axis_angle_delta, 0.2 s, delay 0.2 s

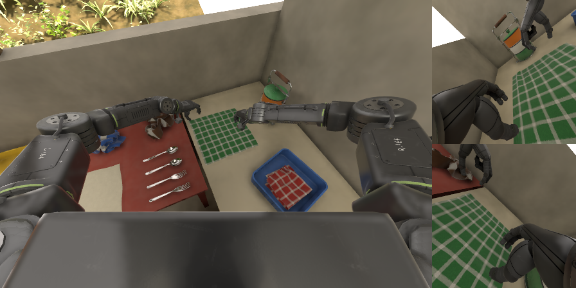R 569 -119 912, 0 0 -100, 93 37 0, 45, tips 13 11 105, 20 69 105, 5 69 105, -8 33 55, -17 33 50. L 625 115 918, 14 -14 -98, -66 72 -19, 46, tips 13 -10 104, 20 -68 105, 5 -69 105, -8 -34 55, -18 -33 50. Base. Head 0 60. Camera 121 0 1495, 50 0 -87, 0 -100 0

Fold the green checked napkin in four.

right position: -1.4 -2.5 -1.4; rotation: 0.02 0.01 1.00 13.7; gripper: 4.6; thumb: 0.0 -0.1 0.0; index: 0.0 -0.1 0.0; middle: 0.0 0.0 0.0; ring: 0.0 0.0 0.0; little: 0.0 0.0 0.1
left position: -6.4 -2.6 -1.4; rotation: 0.19 0.41 0.89 8.3; gripper: 4.6; thumb: 0.0 0.0 0.0; middle: 0.0 0.0 0.0; ring: 0.0 0.0 0.0; little: 0.0 0.0 0.0
base: 0.0 0.0 0.0
head: 0.1 0.0
